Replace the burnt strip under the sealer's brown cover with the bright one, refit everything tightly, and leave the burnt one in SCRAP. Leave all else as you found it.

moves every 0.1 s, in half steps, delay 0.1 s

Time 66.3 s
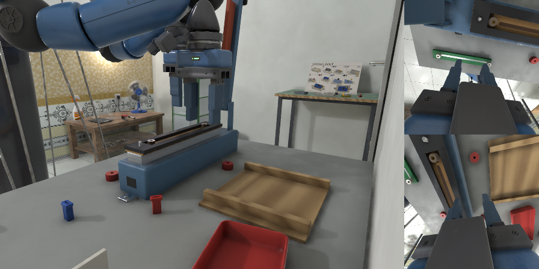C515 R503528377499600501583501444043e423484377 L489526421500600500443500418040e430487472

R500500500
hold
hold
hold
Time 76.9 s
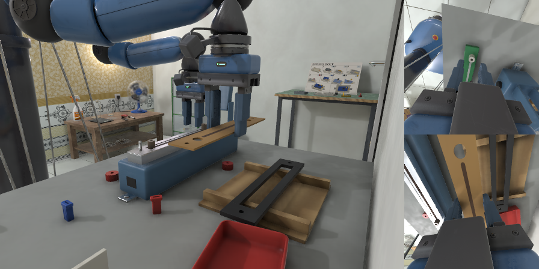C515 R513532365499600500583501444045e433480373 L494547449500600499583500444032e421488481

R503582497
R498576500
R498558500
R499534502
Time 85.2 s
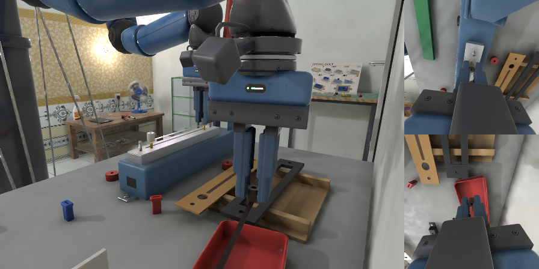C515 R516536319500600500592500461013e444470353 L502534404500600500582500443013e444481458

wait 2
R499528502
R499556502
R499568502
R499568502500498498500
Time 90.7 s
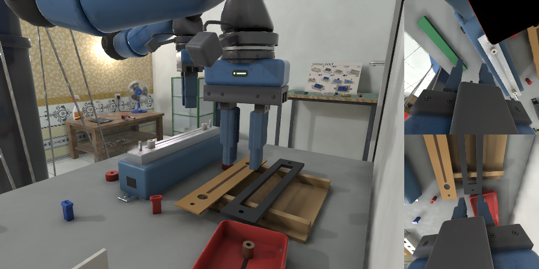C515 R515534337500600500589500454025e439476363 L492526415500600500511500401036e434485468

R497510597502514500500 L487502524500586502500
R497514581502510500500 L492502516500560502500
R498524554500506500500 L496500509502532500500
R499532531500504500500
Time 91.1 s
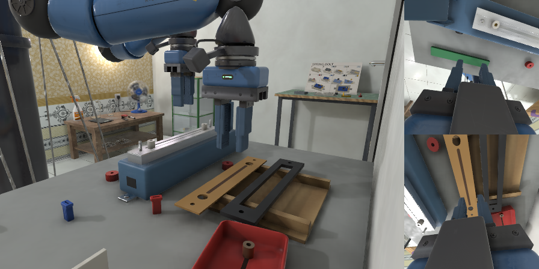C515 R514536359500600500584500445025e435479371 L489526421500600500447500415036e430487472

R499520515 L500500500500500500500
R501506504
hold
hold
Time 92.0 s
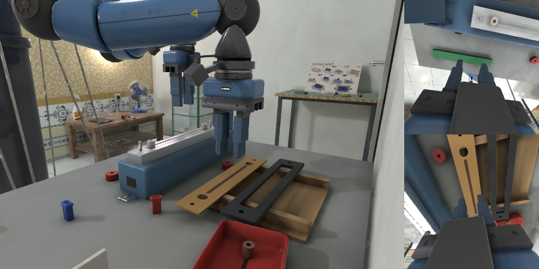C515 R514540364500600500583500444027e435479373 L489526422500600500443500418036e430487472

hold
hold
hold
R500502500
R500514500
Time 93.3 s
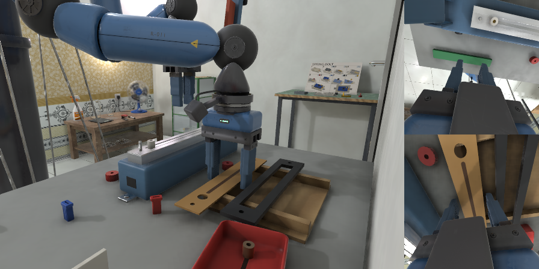C515 R514554363500600500583500444058e436478372 L489526422500600500443500418036e430487472

hold
R500500500500500500481
hold
hold
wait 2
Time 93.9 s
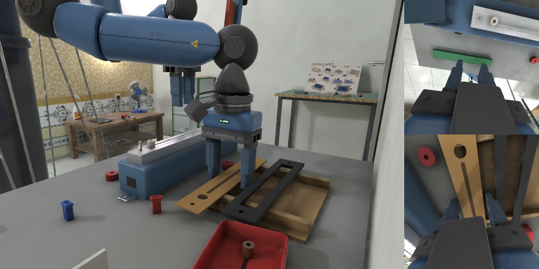C515 R514554363500600500583500444051e436478372 L489526422500600500443500418036e430487472

hold
R500494500
R500480500500500500492
R500460500
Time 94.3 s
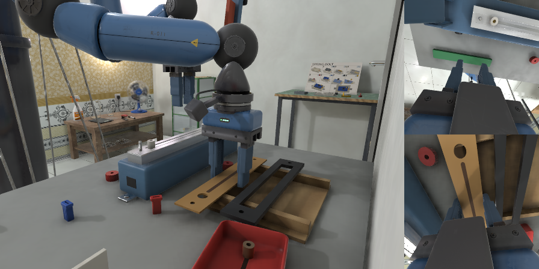C515 R514553363500600500583500444045e436478372 L489526422500600500443500418036e430487472

R498434500
R499416502
R493414506
R483426514
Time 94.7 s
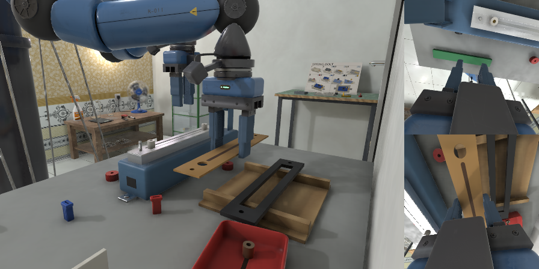C515 R514537364500600500583500444045e434479373 L489526422500600500443500418036e430487472

R465452533
R446476550
R429490564
R423500572
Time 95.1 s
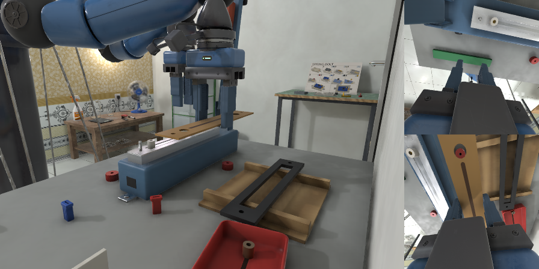C515 R507528370500600500583500444045e428482375 L489526421500600500443500418036e430487472

R433506563
R448512547
R468526530
R487534513
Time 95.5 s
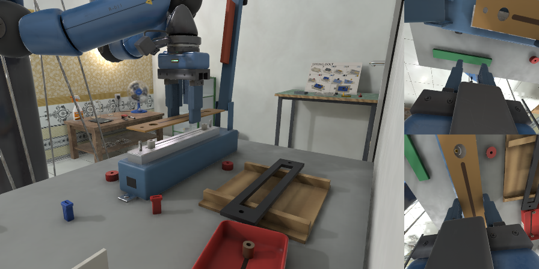C515 R491530385500600499583500444045e414486379 L488526422500600500443500418036e430487472

R495522503
hold
hold
hold
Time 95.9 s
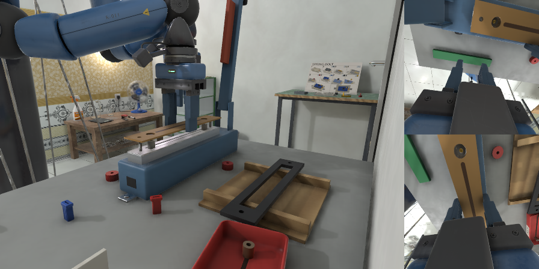C515 R490534386500600500583500444045e411487379 L489526421500600500443500418036e430487472

R500502500
R502506500
R502510500
R500510500
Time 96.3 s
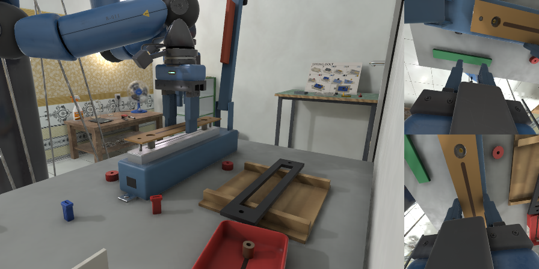C515 R490535386500600500583500444045e411487379 L489526422500600500443500418036e430487472

R498508500
R498510500
R500510500
R500510500
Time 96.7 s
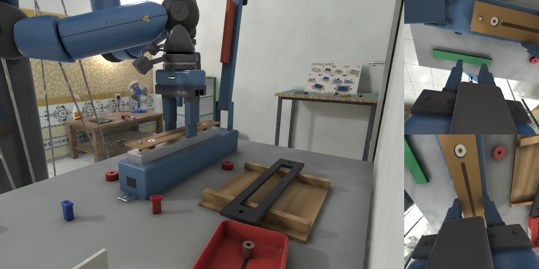C515 R490537386500600500583500444045e411487379 L489526422500600500443500418036e430487472

R500510500
R500510500
R500506500
hold
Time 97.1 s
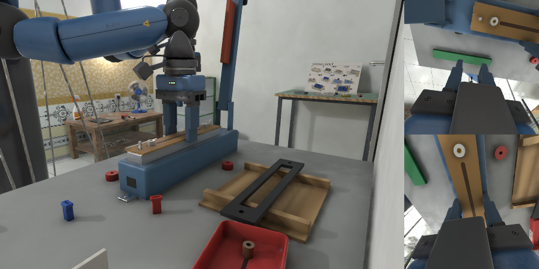C515 R490540386500600500583500444045e411487379 L489526422500600500443500418036e430487472

hold
hold
hold
R500502500
hold
hold
R500502500500500500525
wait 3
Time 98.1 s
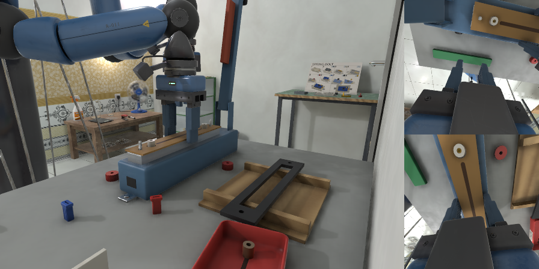C515 R490540386500600500583500444049e411487379 L488526422500600500443500418036e430487472

hold
hold
R500494500
R500478500
R502462500
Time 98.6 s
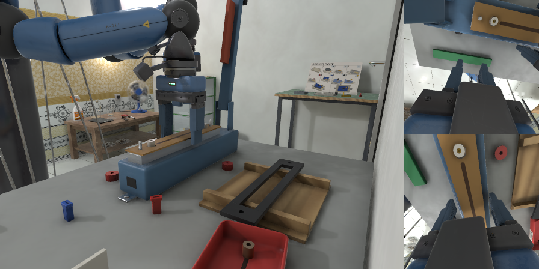C515 R490540386500600500583500444070e411487379 L489526422500600500443500418036e430487472

R511450493
R524450482
R544472469
R564494456
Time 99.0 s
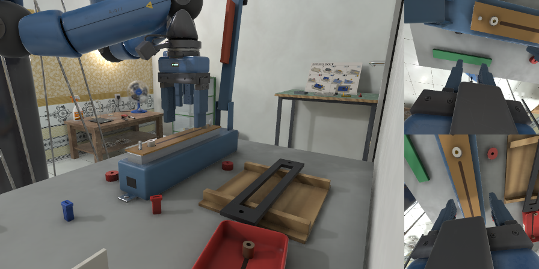C515 R493530384500600500583500444070e414486379 L488526422500600500443500418036e430487472

R579504444
R586508438
R586512440
R583520443
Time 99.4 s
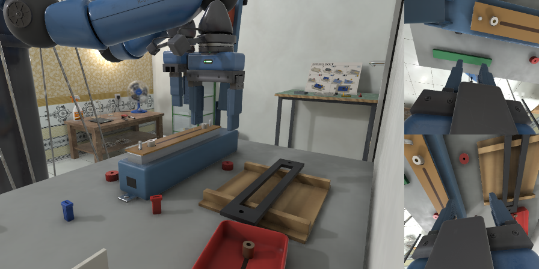C515 R509530372499600500583501444070e430481376 L489526422500600500443500418036e430487472

R576530449500500498500
R565538456
R553538465
R539530474
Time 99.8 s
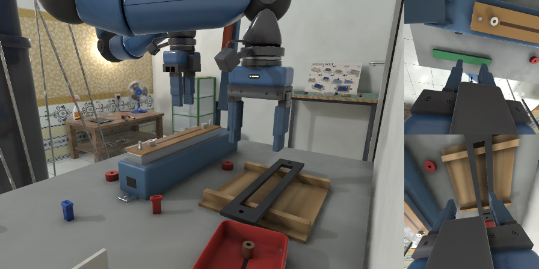C515 R526536360499600500583501444070e448471370 L489526422500600500443500418036e430487472

R520514487
hold
R499500502
hold
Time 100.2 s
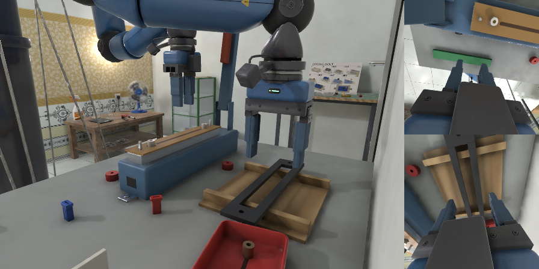C515 R532540357500600500583500444070e454465368 L489526421500600500443500418036e430487472

R498504500
R500516500
R500530500
R498540500
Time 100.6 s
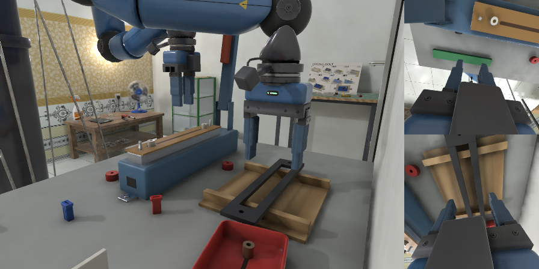C515 R531542357500600500583500444070e454465368 L488526422500600500443500418036e430487472

R498544500
R500540500
R500532500
R500518500
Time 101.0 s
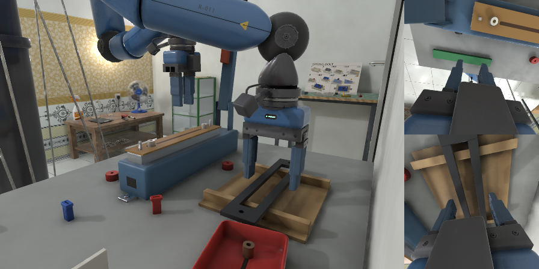C515 R531551357500600500583500444070e459461368 L489526422500600500443500418036e430487472

hold
hold
hold
R500498500500500500475
hold
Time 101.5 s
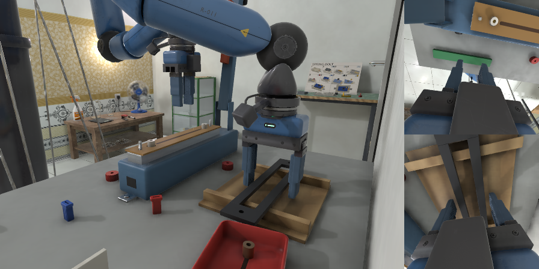C515 R531554357500600500583500444070e460459367 L489526422500600500443500418036e430487472

R500500500
hold
hold
hold
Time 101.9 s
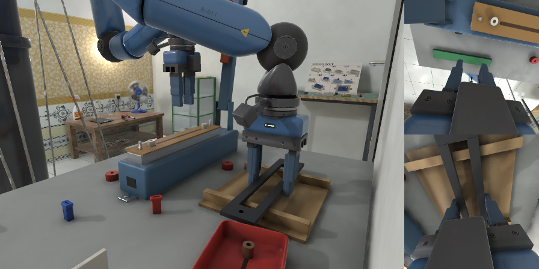C515 R531554357500600500583500444051e461459367 L489526422500600500443500418036e430487472

R500494500
R500480500500500500492
R499462502
R493444506
R484434510
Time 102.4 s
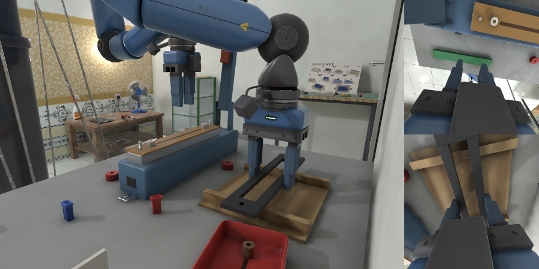C515 R531550357500600500583500444051e457463368 L489526421500600500443500418036e430487472

R464438523
R447446537
R433452547
R422456554
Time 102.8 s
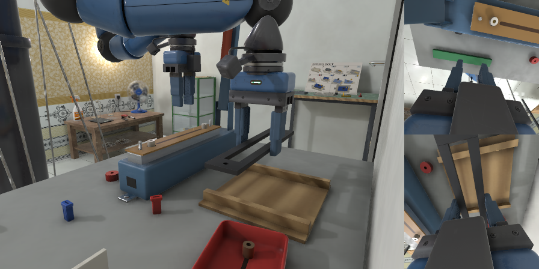C515 R526537361500600500583500444051e444473371 L489526421500600500443500418036e430487472

R417468557
R415478559
R414490560
R419500556
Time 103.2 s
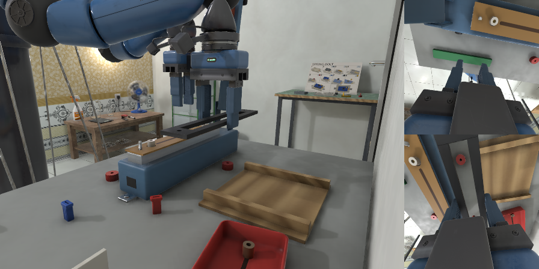C515 R506528374501600500583499444051e427482376 L489526422500600500443500418036e430487472

R433510547
R451518536
R472526521
R490530509
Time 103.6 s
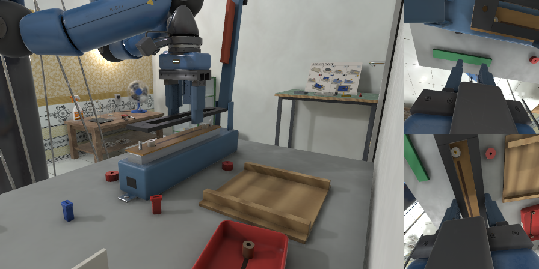C515 R491530385500600500583500444051e413486379 L488526422500600500443500418036e430487472

R497520503
hold
hold
hold
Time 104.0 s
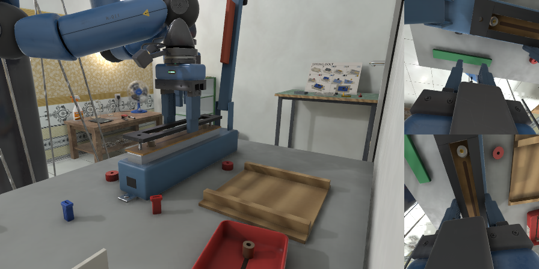C515 R490534386500600500583500444051e411487379 L489526421500600500443500418036e430487472

R500498498
hold
hold
hold
R500502500
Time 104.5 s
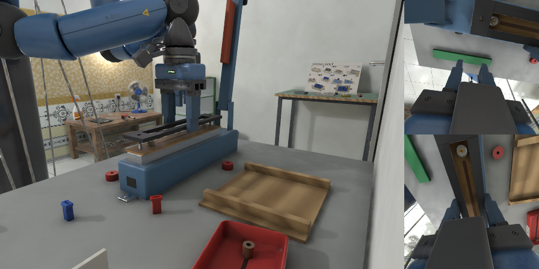C515 R490534386500600500583500444051e411487379 L489526422500600500443500418036e430487472

R500506500
R500508500
R500508500
R500508500
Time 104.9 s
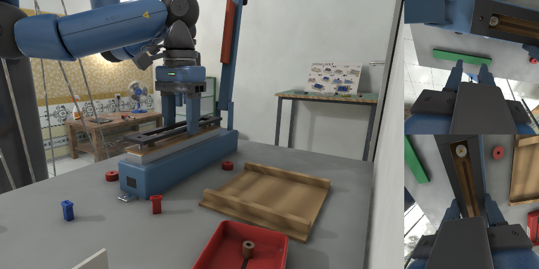C515 R490535386500600500583500444051e411487379 L489526422500600500443500418036e430487472

R500508500
R500508500
R500508500
R498508500
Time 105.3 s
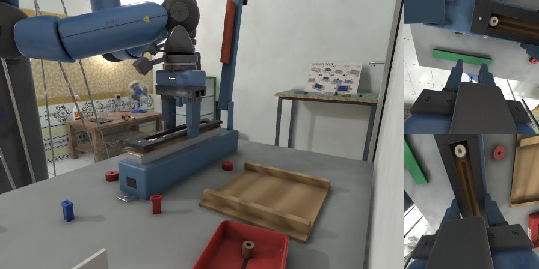C515 R490537386500600500583500444051e411487379 L489526422500600500443500418036e430487472

R498508500
R500506500
hold
hold
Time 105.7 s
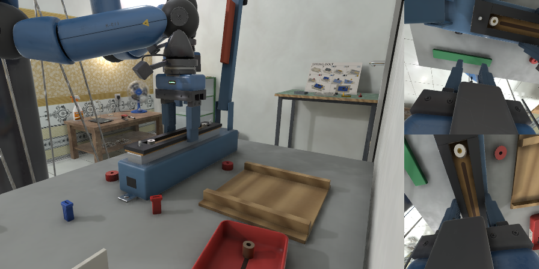C515 R490539386500600500583500444051e411487379 L489526422500600500443500418036e430487472

R500502500500500500517 L500500500500500500508
hold
hold
hold
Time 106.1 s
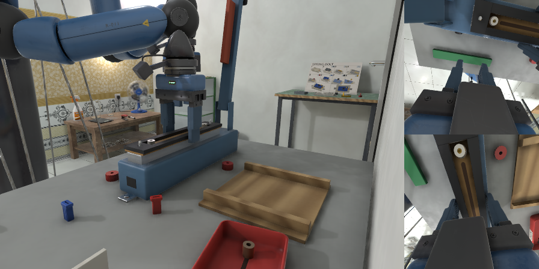C515 R490539386500600500583500444065e411487379 L488526422500600500443500418036e430487472

L500498500
hold
R500488500
R500470500
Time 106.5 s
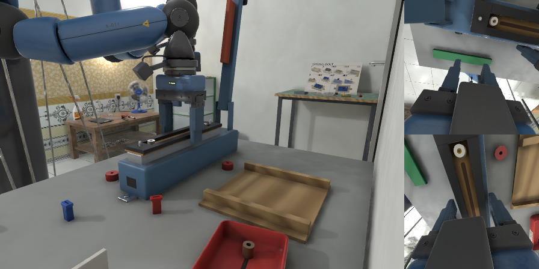C515 R490539386500600500583500444068e411487379 L489526422500600500443500418044e430487472

R496454499500504500500
R489444496500512500500
R475454492500530500500 L501500487
R460474487500554500500 L506502466
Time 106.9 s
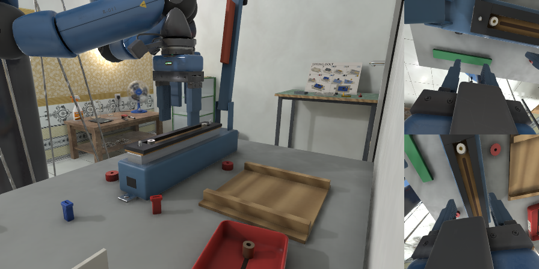C515 R488529385500600500578500438068e411487379 L489526421500600500443500418044e430487472

R442492481500576500500 L518504444
R428500476500592500500 L534506426
R422504473500600502500 L553504420
R422504473500602502500 L571500426
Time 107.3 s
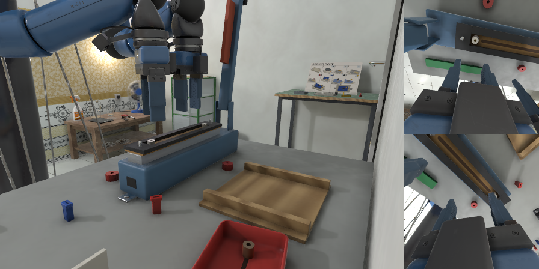C515 R474527381500600500528500404068e399488378 L494528408500600501443501418044e436484464

R427506476500598500500 L577500434
R436508480500588500500 L575502443
R449522485500568500500 L563514454
R465544490500546500500 L545534467
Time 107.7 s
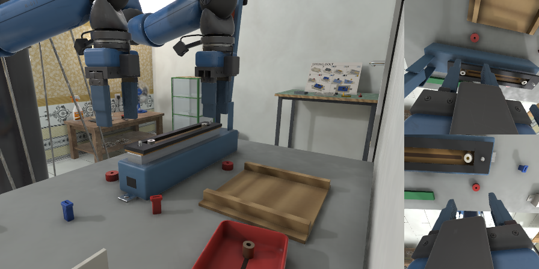C515 R459529376501600500458500409068e382487378 L511528393500600501443500418044e451475450

R480564494500526500500 L526558479
R493574498 L510574491
R500570498 L502576500
R500556500500500500500 L500564502
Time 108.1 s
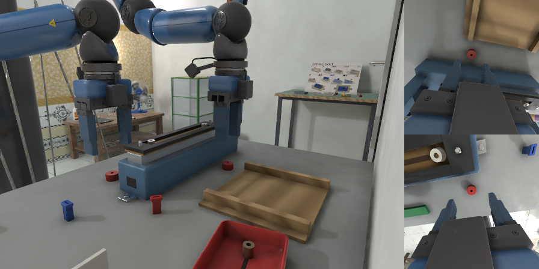C515 R455543374500600500444500417068e375486378 L515542389500600501443500418044e458468444

R499534502 L500542502
R498512500 L500516500
R500502500
hold
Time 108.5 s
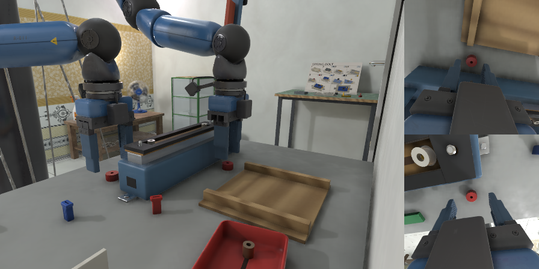C515 R455550374500600500444500417068e375486378 L515550389500600500443500418044e460466442

L500500502
hold
hold
hold
L500500502
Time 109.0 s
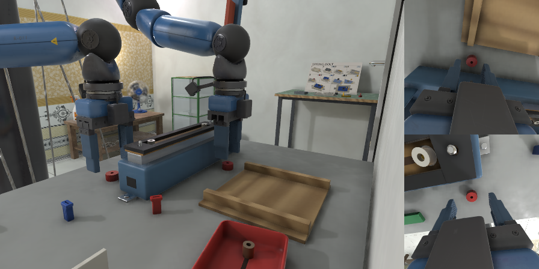C515 R455550375500600500444500417068e376486378 L516550390500600500443500418044e460466442

hold
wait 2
R500512500500500500472 L500514500500500500496
R500526500 L500526498
R500530500 L500530498
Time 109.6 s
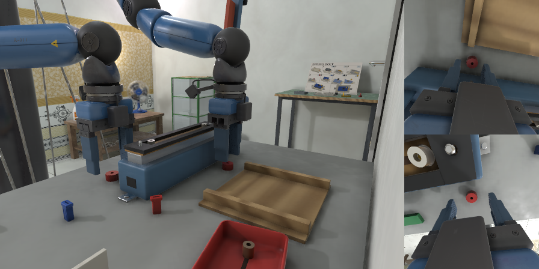C515 R455552375500600500444500417068e376486378 L516552390500600500443500418044e461466442

R500528500 L500528500
R500516500 L500516500
R500504500
hold
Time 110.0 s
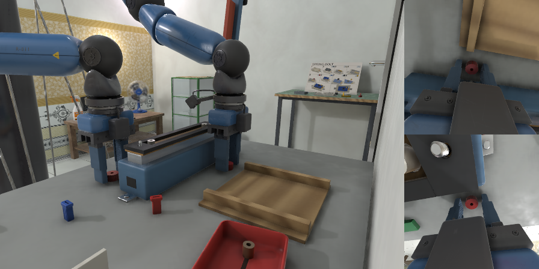C515 R456557375500600500444500417040e376486378 L516557390500600500443500418040e464462439

hold
hold
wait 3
L500500498
hold
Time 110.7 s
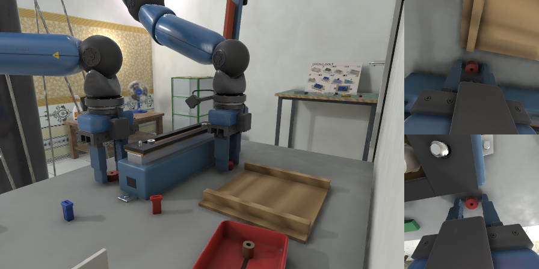C515 R455557375500600500444500417040e376486378 L516557390500600500443500418040e464462439

L500498498
hold
hold
R500500500500500500479 L500500500500500500479
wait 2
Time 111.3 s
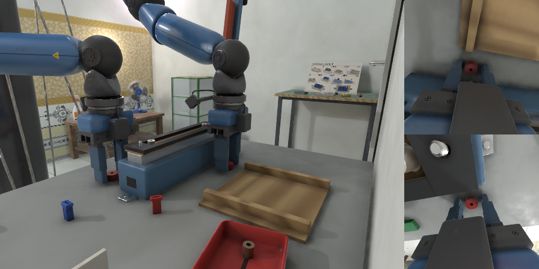C515 R455557375500600500444500417040e376486378 L515557389500600500443500418040e464462438

hold
hold
hold
R500498500 L500496500
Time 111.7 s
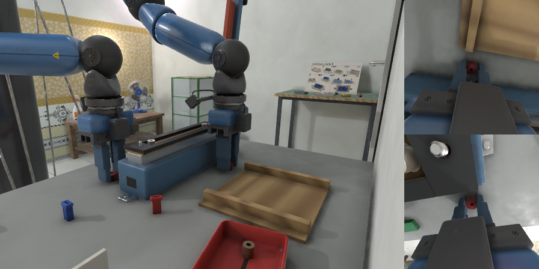C515 R455557375500600500444500417023e376486378 L516557389500600500443500418024e464462438

R500488500 L500488500500500500493
R498474500500494500494 L500474500500496500504
R498454500500470500500 L499454502500470500500
R500436500500442500500 L499434502500438500500
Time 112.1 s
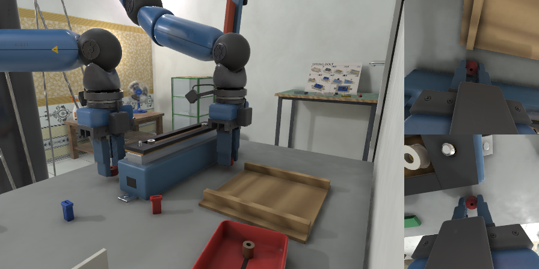C515 R455553374500600500448500414023e376486378 L516552389500600500447500415024e462464440

R500418502500420500500 L498418500500418500500
R500412500498408500500 L498412500500408502500
R505424497499408502500 L497424505500406502500
R511442493500412502500 L496442511500410500500
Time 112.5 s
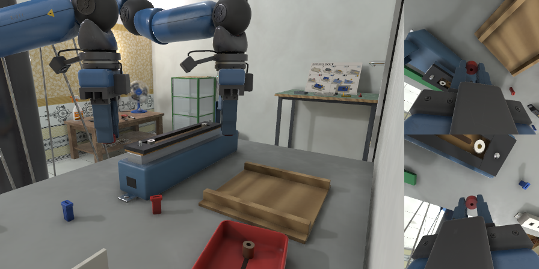C515 R455537375501600500499500400023e376486378 L515537389500600500499500400024e458469444

R520464487500412500500 L493464520500410500500
R526482481500410500500 L487482530500408502500
R532492478500404500500 L484492535500402502500
R536496477498398500500 L482498537500398500500
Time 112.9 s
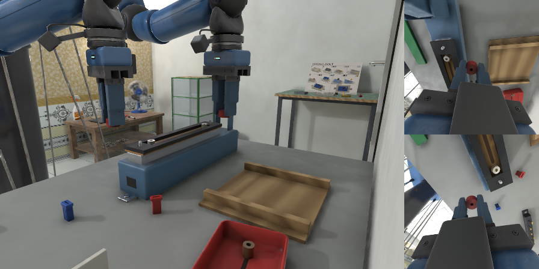C515 R460528371500600501570501429023e382487379 L513527395500600500571500430024e455472448

R537498475498398500500 L482500537500398500500
R537498475500404500500 L483500539500404500500
R539502474500426498500 L479502542502430500500
R539506474500452498500 L478508544502458500500
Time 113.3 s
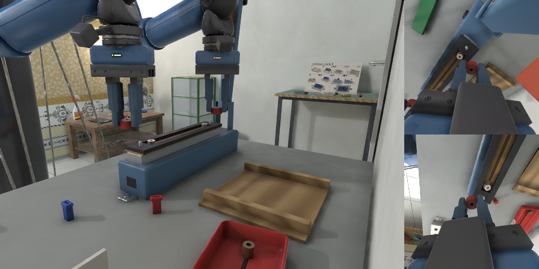C515 R469527365500600500600500495023e391488378 L509527403500600499600500496024e450478455

R526516481500476500500 L485518532500480500500
R512524491 L494524516
R503516497 L498518507
hold
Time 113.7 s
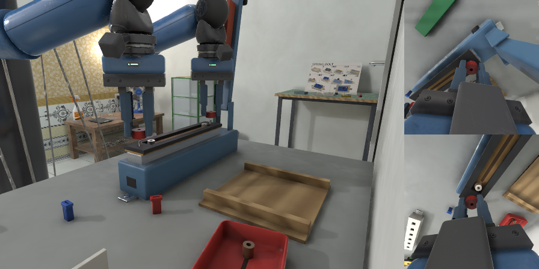C515 R474531362499600500599501511023e397488377 L506531409500600500600500510024e445481460

R500500500 L500500498500500500500
hold
hold
R500504500 L500502500
